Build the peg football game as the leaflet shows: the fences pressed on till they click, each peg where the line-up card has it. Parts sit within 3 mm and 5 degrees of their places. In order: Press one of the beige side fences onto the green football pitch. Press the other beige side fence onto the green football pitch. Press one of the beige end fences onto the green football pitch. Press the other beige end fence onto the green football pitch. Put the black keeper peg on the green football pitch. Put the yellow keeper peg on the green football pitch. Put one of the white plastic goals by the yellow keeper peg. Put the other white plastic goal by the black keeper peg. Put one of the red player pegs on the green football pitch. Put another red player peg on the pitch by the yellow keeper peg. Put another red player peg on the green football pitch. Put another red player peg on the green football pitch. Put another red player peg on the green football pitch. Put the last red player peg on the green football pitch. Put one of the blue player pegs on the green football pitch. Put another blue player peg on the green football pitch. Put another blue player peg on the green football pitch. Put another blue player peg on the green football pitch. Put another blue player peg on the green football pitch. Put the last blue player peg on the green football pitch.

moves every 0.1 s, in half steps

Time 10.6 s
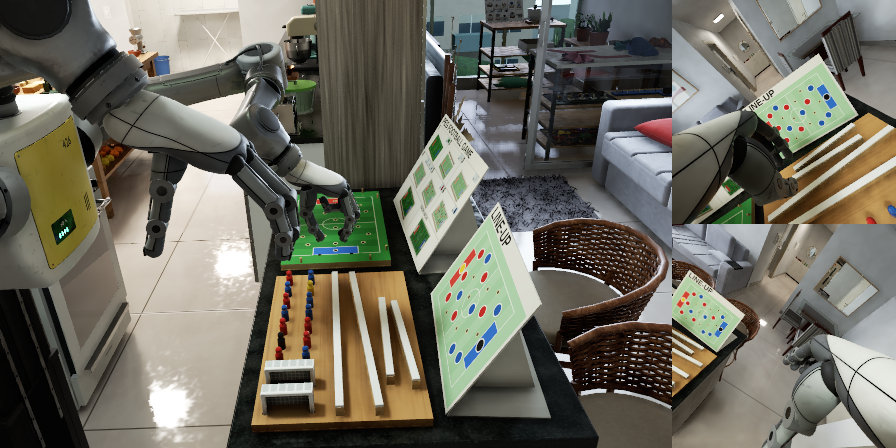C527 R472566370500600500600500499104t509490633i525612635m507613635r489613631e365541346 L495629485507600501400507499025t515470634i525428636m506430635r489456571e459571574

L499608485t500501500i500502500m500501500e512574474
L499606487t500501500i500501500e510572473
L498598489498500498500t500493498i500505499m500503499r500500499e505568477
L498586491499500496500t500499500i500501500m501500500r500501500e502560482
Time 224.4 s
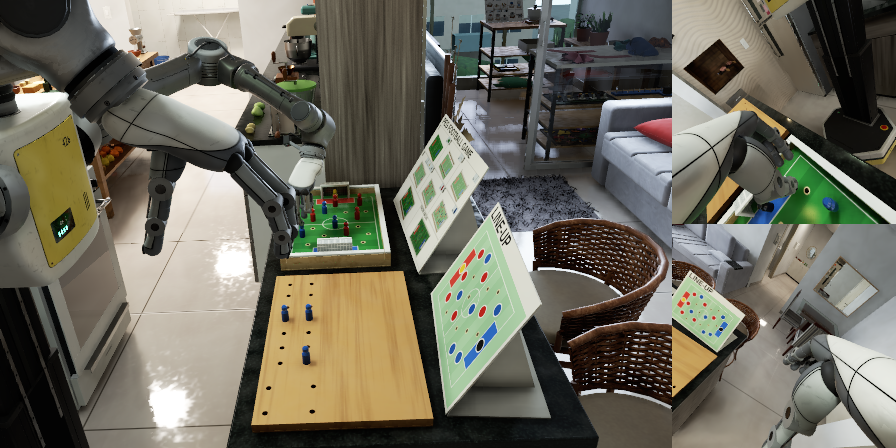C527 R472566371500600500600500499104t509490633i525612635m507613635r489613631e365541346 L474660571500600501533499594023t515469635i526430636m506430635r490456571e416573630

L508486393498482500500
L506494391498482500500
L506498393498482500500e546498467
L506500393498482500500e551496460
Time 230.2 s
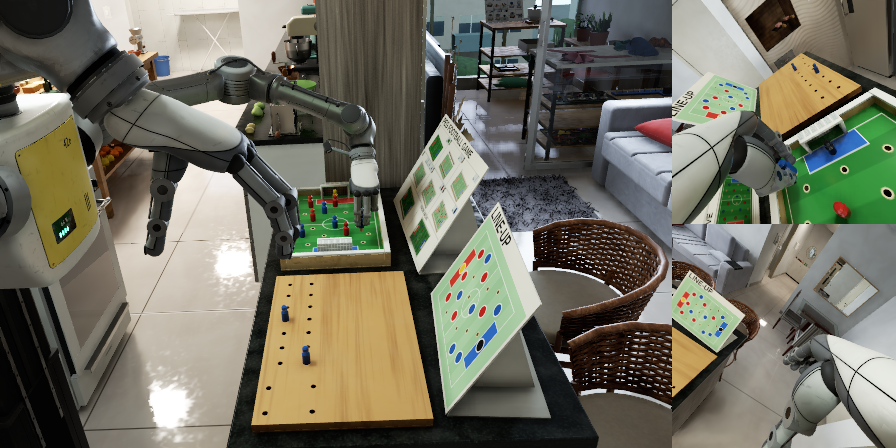C527 R472566371500600500600500499104t509490633i525612635m507613635r489613631e365541346 L512665574500600499490501600006t517461635i526438636m507439635r489454562e434584617

L500542510t500491497
L498524502t500491497
Lt500491497
Lt500491498
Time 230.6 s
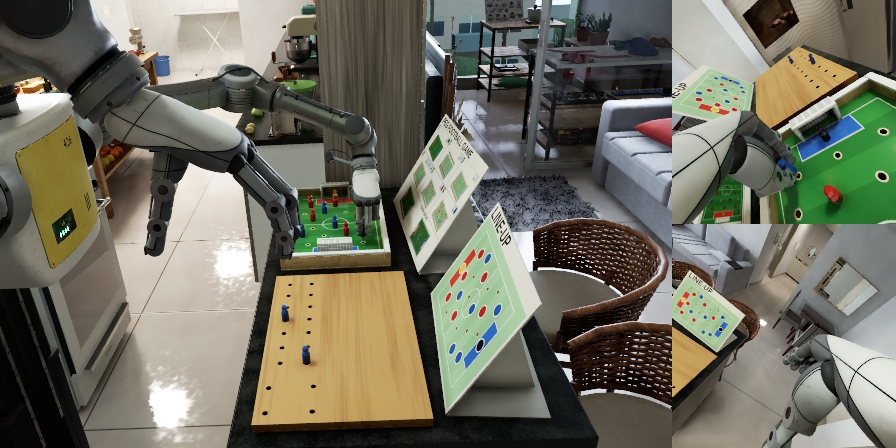C527 R472566371500600500600500499104t509490633i525612635m507613635r489613631e365541346 L513671576500600500490500600006t517461635i526438636m507439635r489454562e435587616

Lt500491498
Lt500491497
Lt500491497
L498500500t500491497
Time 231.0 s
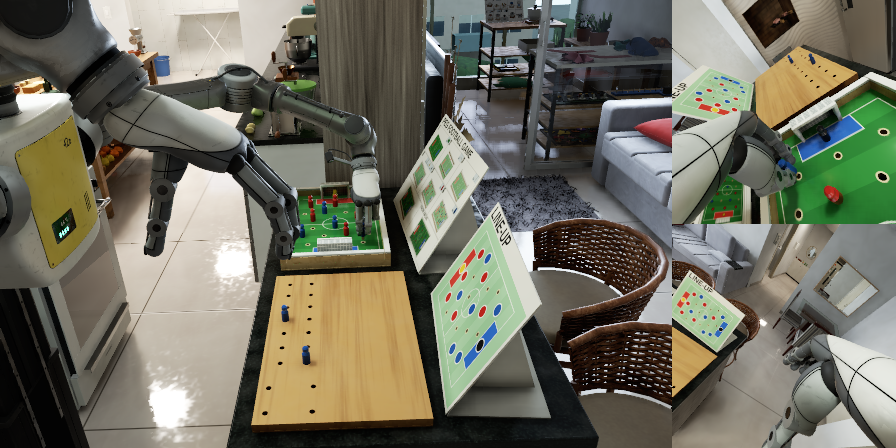C527 R472566371500600500600500499104t509490633i525612635m507613635r489613631e365541346 L513671576500600500490500600006t517461635i526438636m507439635r489454562e435587616

L498502502t500491497
L498508502t500491497
L498514502t500491498
L498516502t500491498
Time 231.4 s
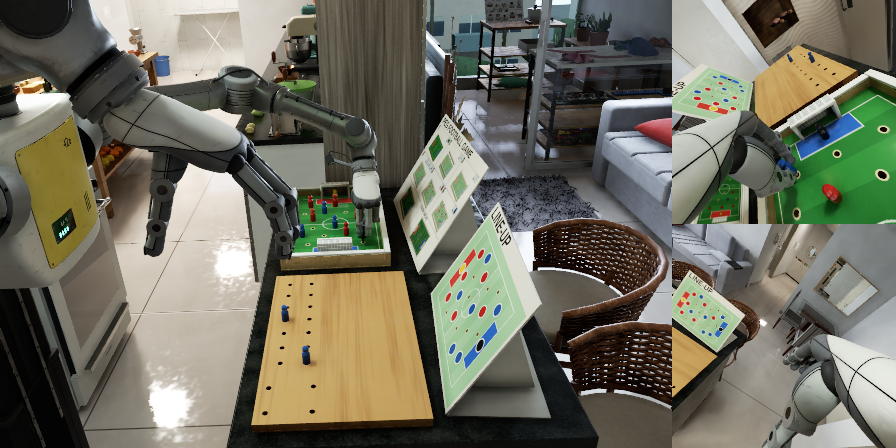C527 R472566371500600500600500499104t509490633i525612635m507613635r489613631e365541346 L513673576500600500490500600006t517461635i526438636m507439635r489454561e435589616

L498520502t500491498
L498516500t500491497
Lt500491497
L496500501t500491497i499506498
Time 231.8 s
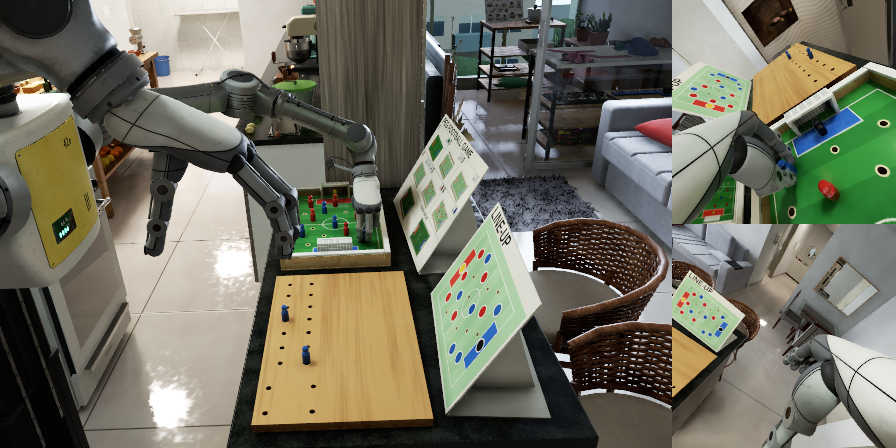C527 R472566371500600500600500499104t509490633i525612635m507613635r489613631e365541346 L513676576500600500490500600006t517461635i526439636m507439635r489454561e435591615

Lt500491497
Lt500491497
Lt500495499i499503499m500501500
Lt500500501i499500500m500500501
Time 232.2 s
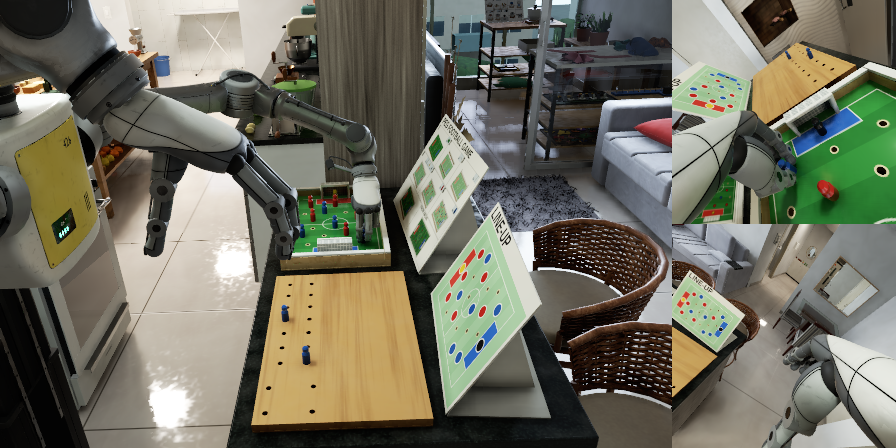C527 R472566370500600500600500499104t509490633i525612635m507613635r489613631e365541346 L513676576500600500490500600006t517461635i527439636m507439635r489454561e435591615

Lt500501500i500499500m500499500
Li500499500
Lt500501499i500499500m500499499
Li500499500m500498500
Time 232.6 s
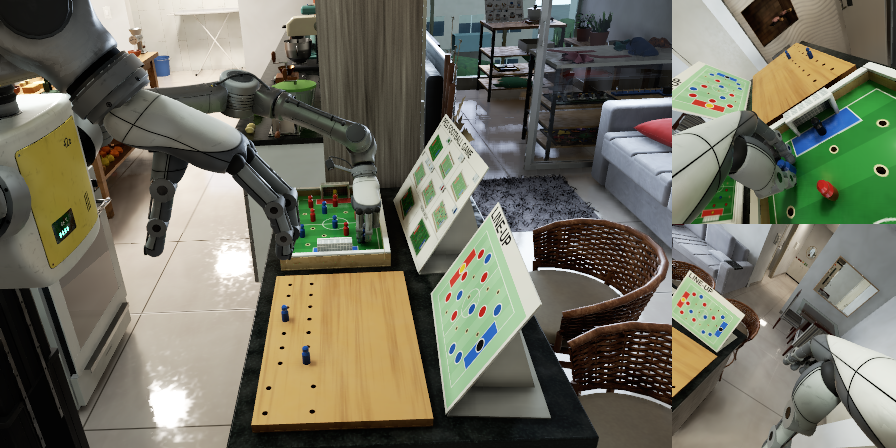C527 R472566370500600500600500499104t509490633i525612635m507613635r489613631e365541346 L513676576500600500490500600010t516463635i526437636m507438635r489454561e435591615

L498498500t499504500i500495500m500494500
Lt499506500i499493499m500492500r500501505
Lt499504500m500495500r500501506
Lr500501506
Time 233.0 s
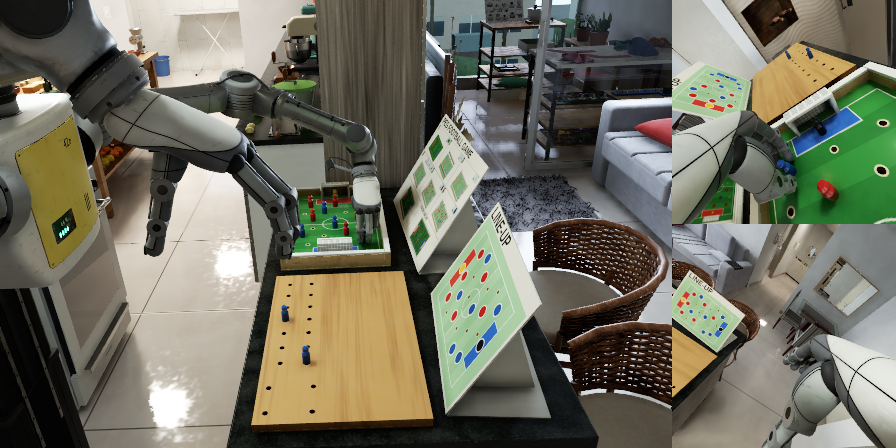C527 R472566371500600500600500499104t509490633i525612635m507613635r489613631e365541346 L513676576500600500490500600022t515468635i526430635m507430635r489455566e435591615

Lr501501505
Li500501500
L498482500i500501500e503486496
L496452499r500500501e500470502
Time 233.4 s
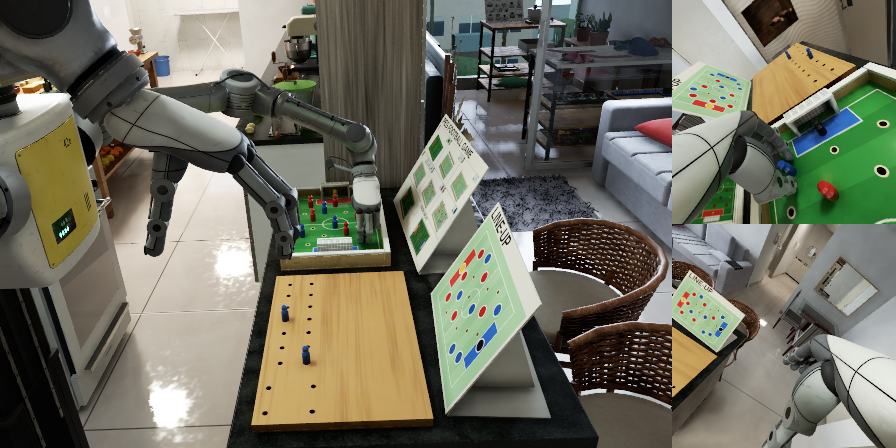C527 R472566371500600500600500499104t509490633i525612635m507613635r489613631e365541346 L513675576500600500490500600022t515469635i525430635m507430635r490456571e435590615

L487432483500502500500e494460509
L473430455500508500500e492460509
L457444432500514500500e495466505
L450462416500516502500e503474496
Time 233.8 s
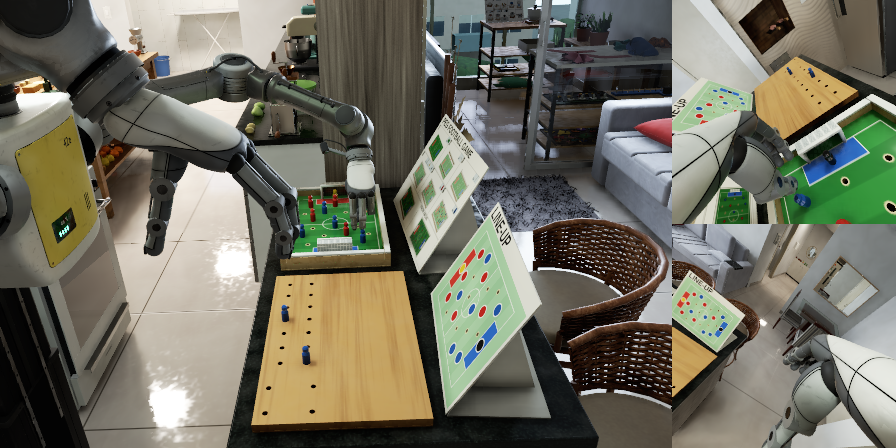C527 R472566371500600500600500499104t509490633i525612635m507613635r489613631e365541346 L508661567501600500496500600022t515469635i525431635m507430635r489456571e433580618

L447482409500518502500e508482489
L448490405498518500500e515488485
L444496405498518502500e518494481
L444498407500518502500
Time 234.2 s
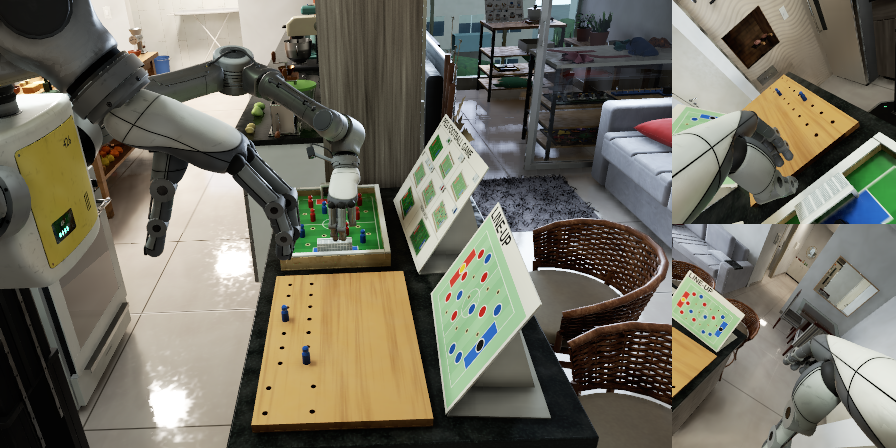C527 R472566370500600500600500499104t509490633i525612635m507613635r489613631e365541346 L497659546500600500509500600022t515469635i525431635m507430635r489456571e435576616

L444498407500518500500
L444498407498518500500e529498467
L443500409498518502500e532498462
L446498407498518500500e536502456
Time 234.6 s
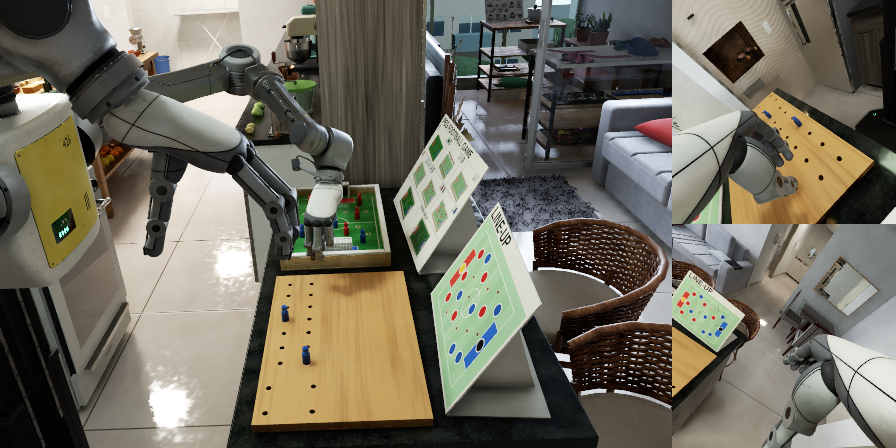C527 R472566370500600500600500499104t509490633i525612635m507613635r489613631e365541346 L485659525500600500523500597022t515469635i525431635m507430635r489456571e440575609

L446500407500518500500e536506452
L445504409500518500500e538504447
L448508416498516500500e536506446
L456512427498514500500e531514451
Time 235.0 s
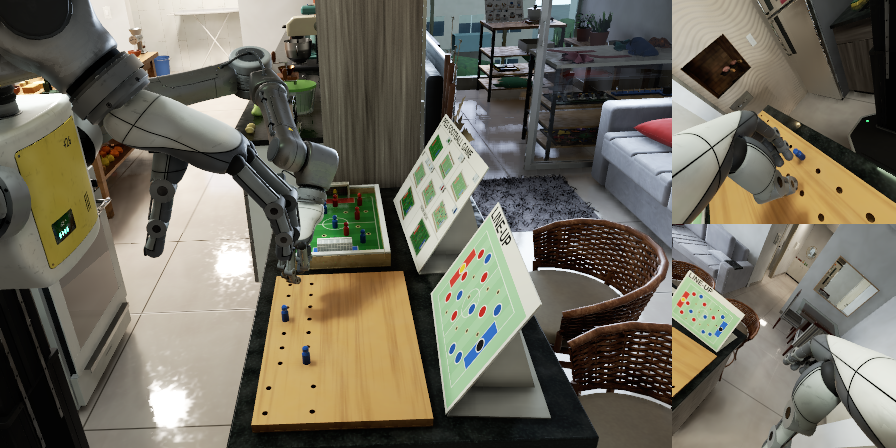C527 R472566370500600500600500499104t509490633i525612635m507613635r489613631e365541346 L474660505500600501536499593022t515469635i525431635m507430635r489456571e448575598

L464518446498510502500e525518458
L474524466498506502500
L485520483498504500500
L493510494
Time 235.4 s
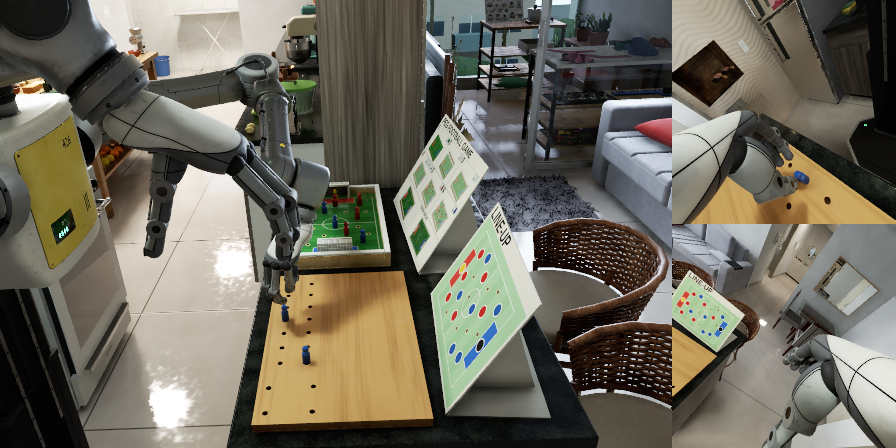C527 R472566370500600500600500499104t509490633i525612635m507613635r489613631e365541346 L469665496500600500541500591022t515469635i525431635m507430635r489456571e452578591

hold
hold
hold
L499516504
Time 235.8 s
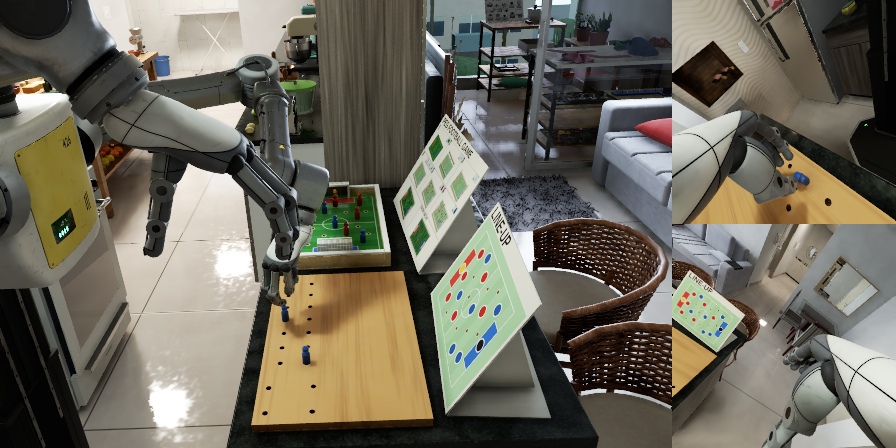C527 R472566370500600500600500499104t509490633i525612635m507613635r489613631e365541346 L469666495500600500541500591022t515469635i525431635m507430635r489456571e453578591

L499536506
L499542504
L497540504500500498500
L498530502e506512489
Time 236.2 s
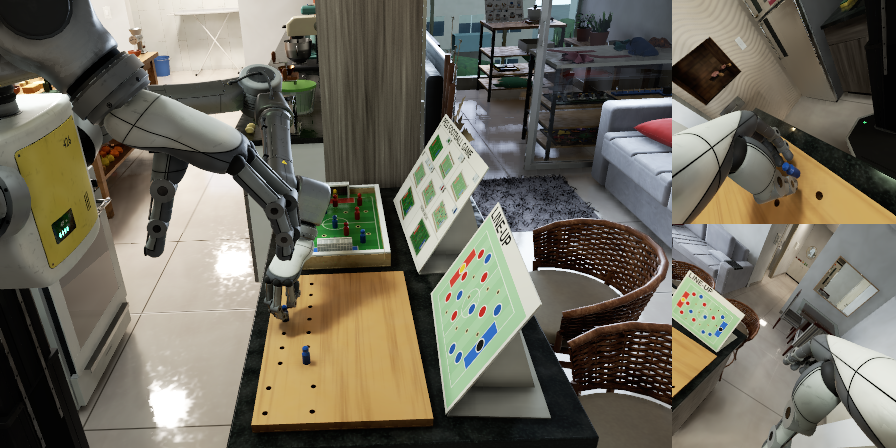C527 R472566370500600500600500499104t509490633i525612635m507613635r489613631e365541346 L469675496500600500541500591022t515469635i525431635m507430635r489456571e453584590

L498518502e504508491
L498506502
hold
hold
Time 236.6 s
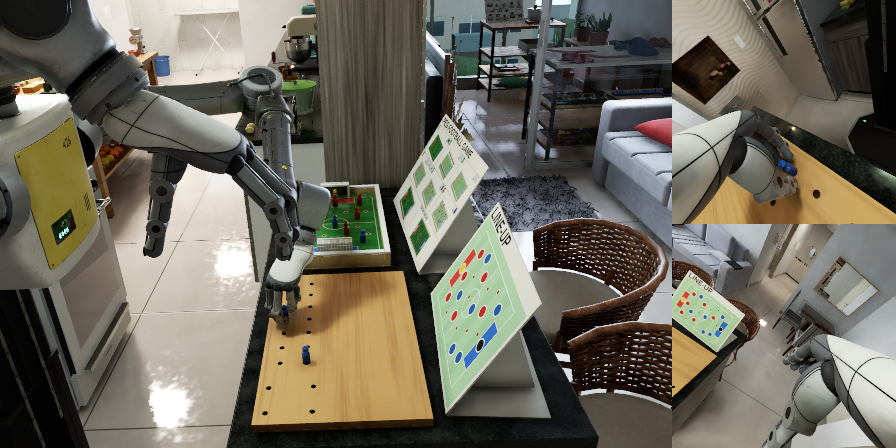C527 R472566370500600500600500499104t509490633i525612635m507613635r489613631e365541346 L469677496500600500541500591022t515469635i525431635m507430635r489456571e453585589

hold
Lt501495500i500503500m500503500
Lt501494500i500505500m500504500
Lt501494500i500505500m500504500
Lt501495500i500505500m500504500
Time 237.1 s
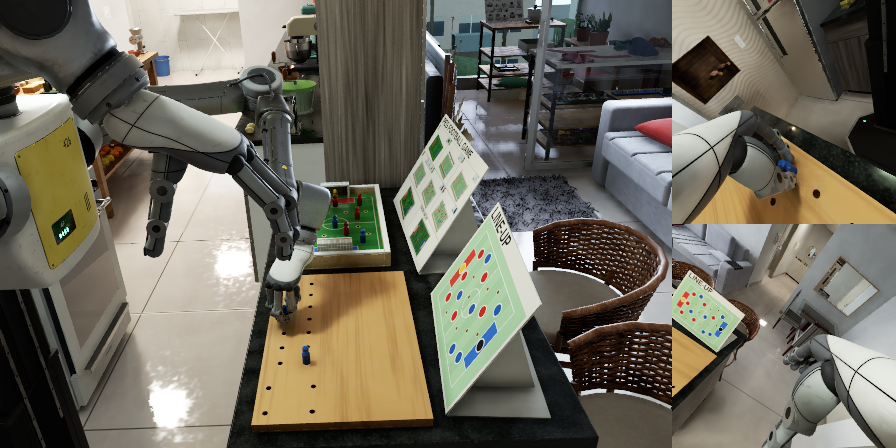C527 R472566370500600500600500499104t509490633i525612635m507613635r489613631e365541346 L469677496500600500541500591011t516463635i526435635m507435635r489456571e453585589

Lt501495500i500505500m500504500
Lt500500499i500501500m500504501
Lt500500499i500500499m500504500
Lm500505499
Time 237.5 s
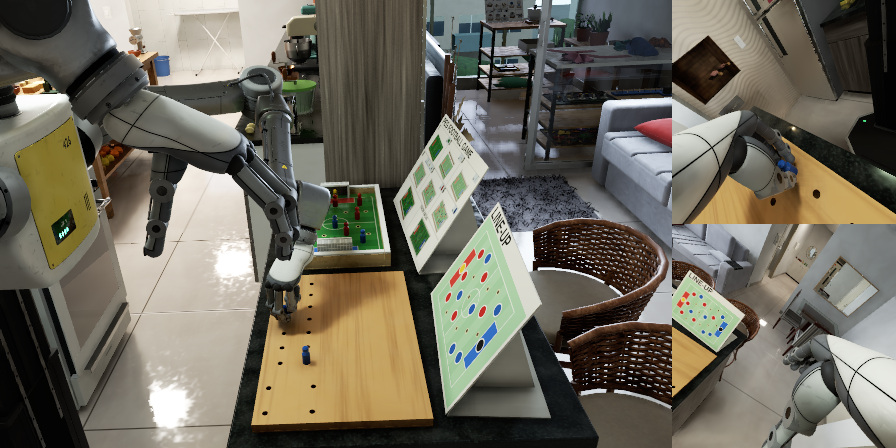C527 R472566370500600500600500499104t509490633i525612635m507613635r489613631e365541346 L469677496500600500541500591009t516463634i526436635m507439636r489456571e453585589

Lt501495499i499503499m500501499
Lt501491498i499505499m500501499r500500497
L497482504t501493499m500499500
L497454504t500495499m500501500r500500497
